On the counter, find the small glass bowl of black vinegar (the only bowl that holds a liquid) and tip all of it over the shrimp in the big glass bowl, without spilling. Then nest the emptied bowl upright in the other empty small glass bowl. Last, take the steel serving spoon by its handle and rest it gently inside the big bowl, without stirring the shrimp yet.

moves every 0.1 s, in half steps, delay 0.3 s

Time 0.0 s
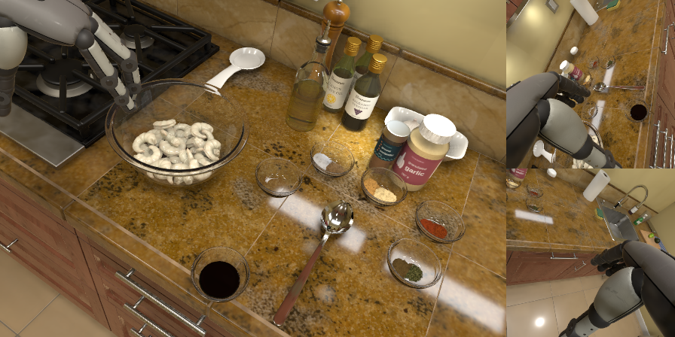C548 R492547235500600500597500524081t513490603i518589604m503590605r489590602l476588586e505521161 L472560317500600500403500476081t513510603i518411604m503411605r489410602l476412586e383558316

hold
Lt500501500i500498500
Lt500507497i500492496m500495498r500498499
Lt500514493i500488493m500490494r500492496l499496497
Lt499517489i500483489m500482488r500486492l499491493
Lt500515488i500484488m500487490r500485490l498485486
Lt499508492m500491493
Lt500504495i500493493m500494495r500494495l499491491
Li500497496r500495495
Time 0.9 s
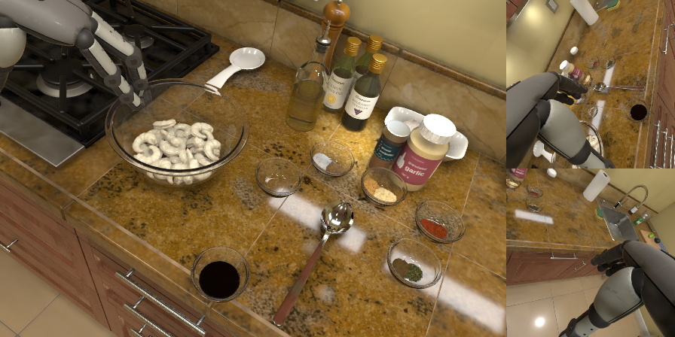C548 R492547235500600500597500524081t513490603i518589604m503590605r489590602l476588586e505521161 L472560317500600500403500476081t513522598i518402600m503401600r489403599l476410584e383558316

Lt501500500i500501500m500499500r500498498
L507510501500502500500t501497503i500507505m500505504r500506504l501504504
L516524502500504500500t500496504i500505504m500505504r500505504
L530542505498508501500t500496504i500504503m500505504r500505504
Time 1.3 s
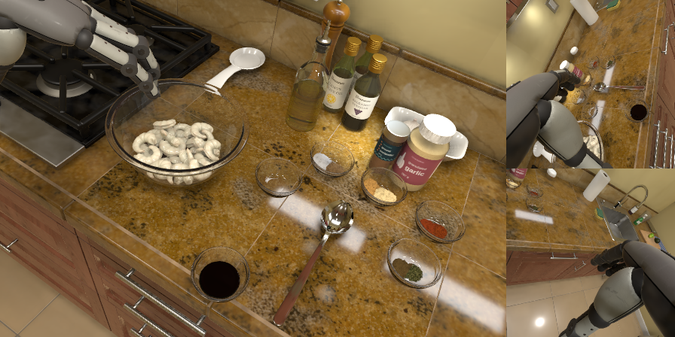C548 R492547235500600500597500524081t513490603i518589604m503590605r489590602l476588586e505521161 L472560317500600500403500476081t512531589i518390590m503390591r489392590l475398574e383558316

L544560506496512500500t500496503i500504503m500505504r500504503
L551574509496514500500i500504503
L556580509497516499500t500498502m500503502
L557582507497516499500t500497502
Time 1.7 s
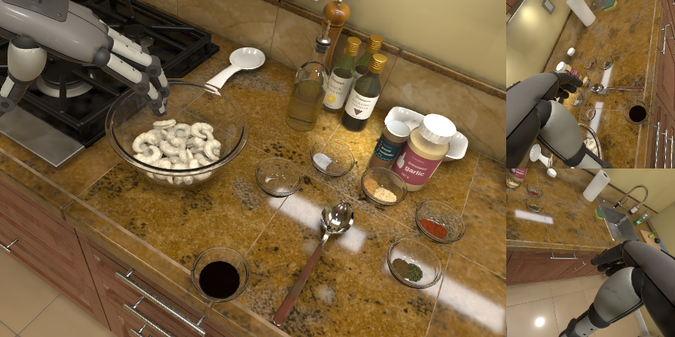C548 R492547235500600500597500524081t513490603i518589604m503590605r489590602l476588586e505521161 L475565318500600499402500479081t513528592i518396594m503395595r489396593l477403579e385560319

L557582507497516499500t500497502i500501501
L558582508497516499500t500498501i500501501m500502501
L556584509497516499500t500492504i500506503m500504501
L551586509497514499500t500499501i500501501m500501501
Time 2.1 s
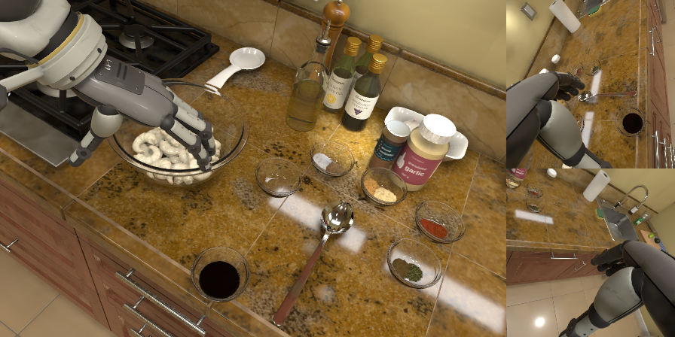C548 R492547235500600500597500524081t513490603i518589604m503590605r489590602l476588586e505521161 L487582319500600496400499491081t513524595i518399597m503399598r489399595l477403579e391566325

L546588507497512499500t500501500i500499499m500499500
L541592505497512499500
L532596504498510501500
L523592503500506500500
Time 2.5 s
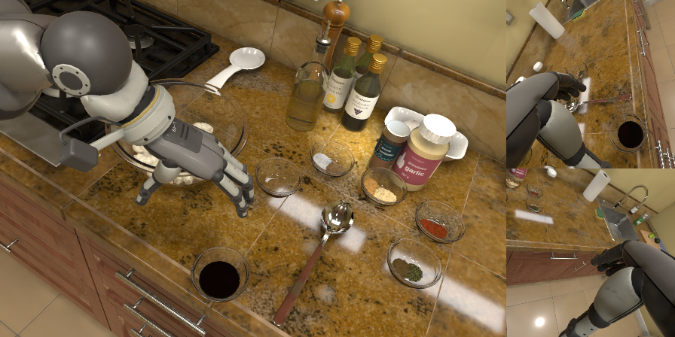C548 R492547235500600500597500524081t513490603i518589604m503590605r489590602l476588586e505521161 L499601321500600494400500503081t513518598i517403599m503401599r489399595l477403579e400572331

L513584501499504498500
L507566501
L503546501
L500526500
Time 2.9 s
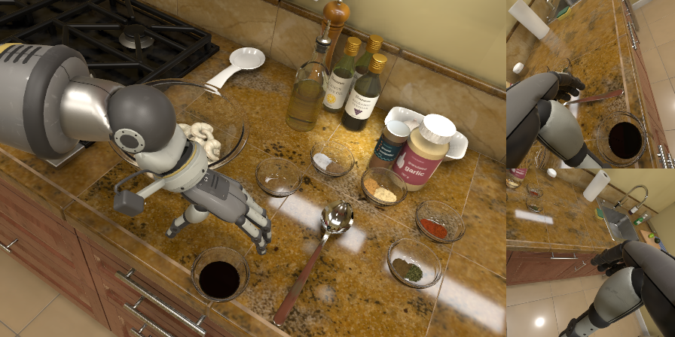C548 R492547235500600500597500524081t513490603i518589604m503590605r489590602l476588586e505521161 L507622322499600493401500510081t513522597i518400597m503400599r489399595l477403579e406577334

hold
hold
L500502500
L500512500
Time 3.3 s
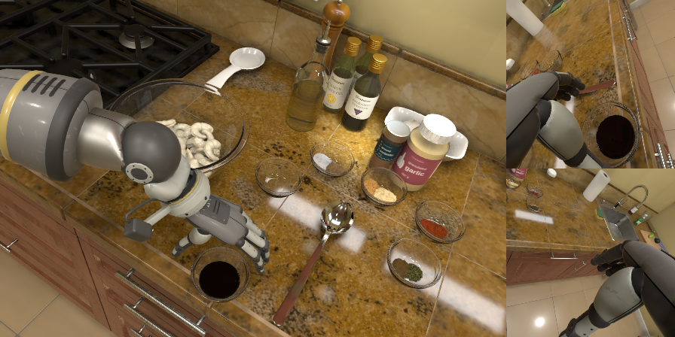C548 R492547235500600500597500524081t513490603i518589604m503590605r489590602l476588586e505521161 L508633322499600492401500511081t513522597i518400597m503400599r489399595l477403579e408578335

L503522501
L503530501
L503534501
L503528501
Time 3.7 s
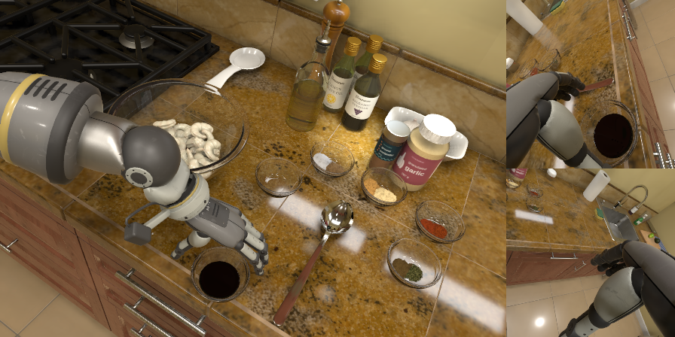C548 R492547235500600500597500524081t513490603i518589604m503590605r489590602l476588586e505521161 L508634322500600492401500511081t513522597i518400597m503400599r489399595l477403579e408578335

L501520502
L501510502
hold
hold
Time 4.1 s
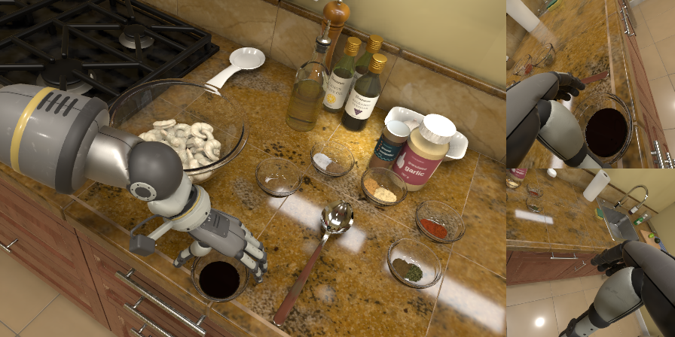C548 R492547235500600500597500524081t513490603i518589604m503590605r489590602l476588586e505521161 L508641323499600492401500511081t513522597i518400597m503400599r489399595l477403579e410580336

Lt500498501m500502501r500501501l500502501
Lt500495503i500504503m500506504r500505503l500505504
Lt500491505i500507505m500509505r500508505l500508506
Lt500489505i500510506m500511505r500510506l499507505
Lt500492504i500511506m500511503r500511504l500507504
Lt500494503i500511504m500511502r500512502l500507504
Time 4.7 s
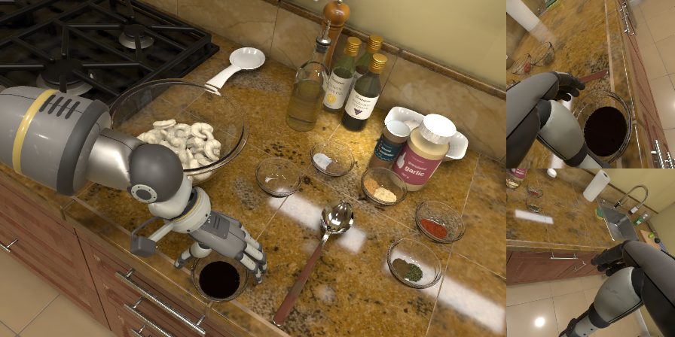C548 R492547235500600500597500524081t513490603i518589604m503590605r489590602l476588586e505521161 L508642323500600492401500511081t513520598i518401598m503401600r489400596l477406582e410580336

Lt500494502i500511502m500497499r500511501l500503502
Lt499500500i500506501m500499500r500505500l500503502
Lt500491502i500504501m500502500r500503500
Lt500481504i500508502m500508501
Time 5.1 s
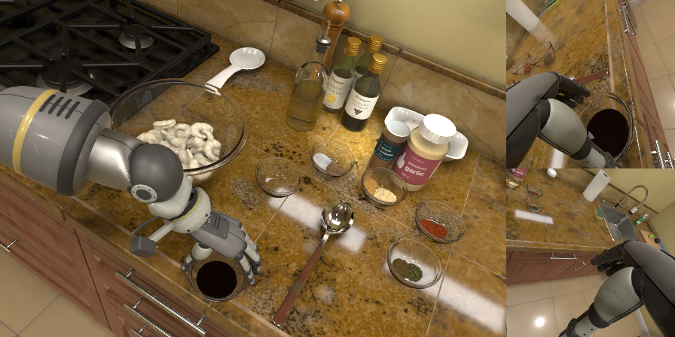C548 R492547235500600500597500524081t513490603i518589604m503590605r489590602l476588586e505521161 L508642323500600492401500511081t513511603i517412605m503413605r490414602l477416588e410580336

Lt501473504i499512503m500509501r500503500
hold
Lt501472503i499516501m500509500l500503501
Lt500476503i500515501m500508500r500504500
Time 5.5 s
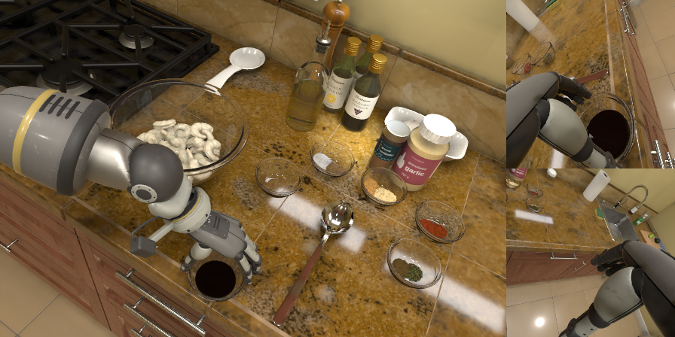C548 R492547235500600500597500524081t513490603i518589604m503590605r489590602l476588586e505521161 L508642323499600492401500511081t513511603i518415605m503414605r489418602l477419589e410580336

Lt500488500i500509499m500506500l500501500
Lt500493499i500505499m500506500l500502501
Lt500495498l500499500
Lt499502498i501507499m500513500r500510501l500512502
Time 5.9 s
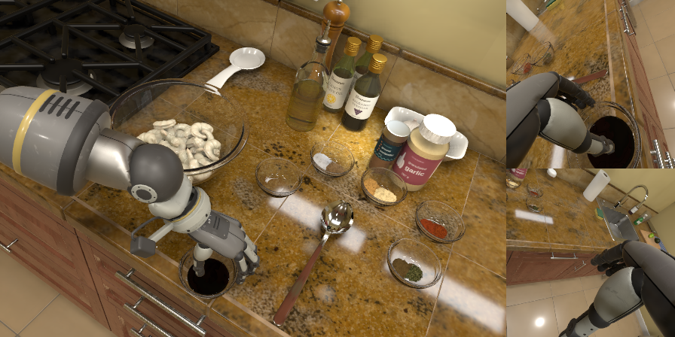C548 R492547235500600500597500524081t513490603i518589604m503590605r489590602l476588586e505521161 L508642323499600492401500511046t513485607i517430607m503423605r489422602l477421590e410580336

Lt499506498i501504499m500509500r500511500l500513501
Lt499510499i501500499m500503500r500507500l500507501
Lt500511500i500492500m500494500r500498500l500496500
Lt500512500i500488500m500490500r500492500l500491500
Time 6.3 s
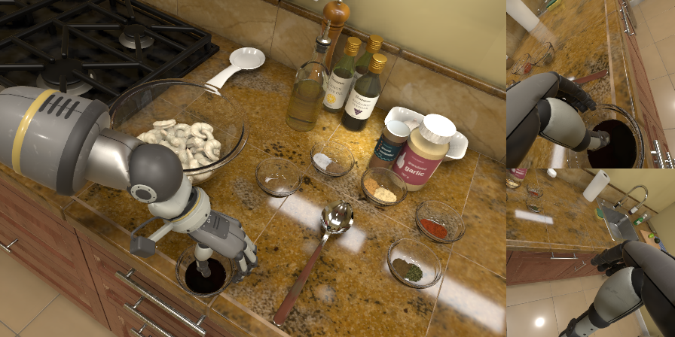C548 R492547235500600500597500524081t513490603i518589604m503590605r489590602l476588586e505521161 L508642323500600492401500511034t513479605i517435606m503430605r489425602l477423591e410580336

Lt500512500i500488500m500489500r500490500l500491498
Lt500509500i500491500m500491500r500492500l500494498
Lr500495500l500496498
Ll500498500
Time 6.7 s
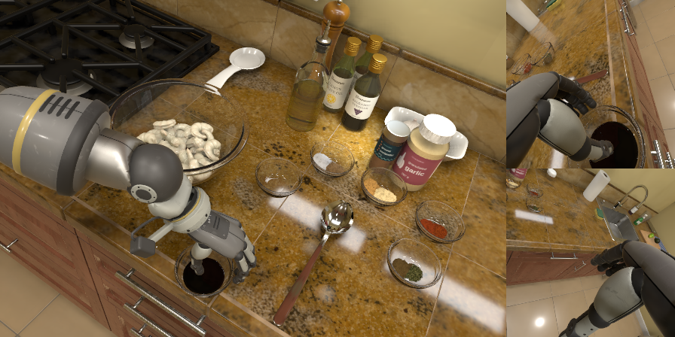C548 R492547235500600500597500524081t513490603i518589604m503590605r489590602l476588586e505521161 L508642323500600492401500511048t512491605i518430605m503430606r489429603l477427592e410580336

Lt500502500i500499500m500498500r500498500l500498499
L500494500t500505500i500496500m500495500r500495500l500496499
L500486500t500508500i500493500m500492500r500492500l500495498
L500480500t500509498i500492499m500490499r500492500l499493497
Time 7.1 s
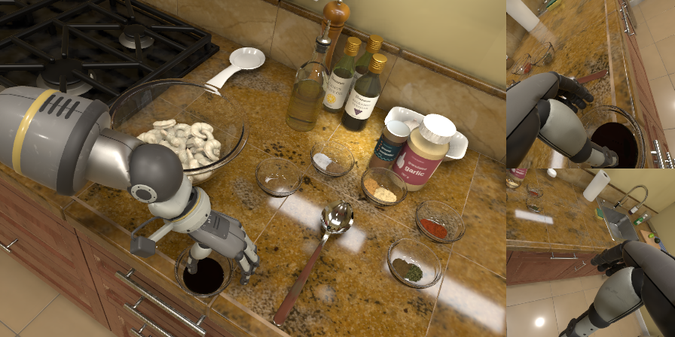C548 R492547235500600500597500524081t513490603i518589604m503590605r489590602l476588586e505521161 L508642323500600492401500511065t512500605i518421605m503422606r489421602l477421590e410580336

L499480498t500510497i500490497m500489498r500489498l500494497
L494484500t500511496i500489495m500489496r500489495l500492494
L488488503t500512494i500488493m500489494r500488493l500489492
L484492504t499509495
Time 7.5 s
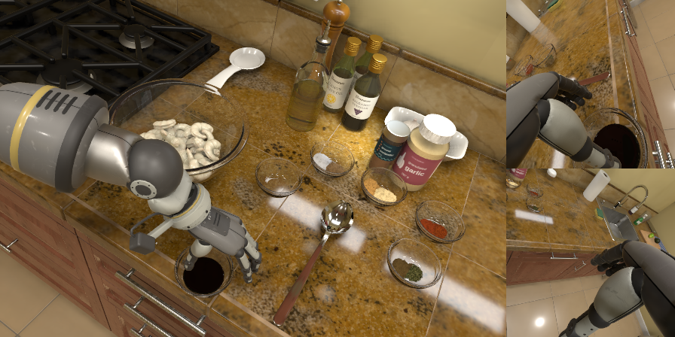C548 R492547235500600500597500524081t513490603i518589604m503590605r489590602l476588586e505521161 L508639323500600492401500511080t512507604i518414605m503414606r489414603l477415588e409579336

L482496503t500505497
L482500503
L486502502l500499499
L490500502
